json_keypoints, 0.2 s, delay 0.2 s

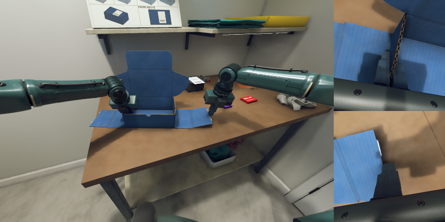R 545 -295 38, 18 4 -98, -17 -98 -7, 0. L 632 96 29, 49 -8 -87, -16 -99 0, 2. Base. Head -9 36. Camera 115 -14 392, 80 -12 -59, -15 -99 0
{"right": {"points": [523.4, -300.4, 156.3, 546.4, -285.4, 39.1, 543.0, -305.0, 37.6]}, "left": {"points": [573.2, 105.3, 132.6, 630.5, 84.7, 28.5, 634.0, 106.8, 28.5]}, "base": [0.0, 0.0, 0.000], "head": [-0.150, 0.633]}

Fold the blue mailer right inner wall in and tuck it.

{"right": {"points": [524.8, -301.1, 185.2, 551.7, -259.2, 75.5, 548.7, -278.1, 69.4]}, "left": {"points": [571.6, 105.4, 124.8, 630.6, 85.8, 21.6, 633.7, 105.6, 21.6]}, "base": [0.0, 0.1, 0.000]}
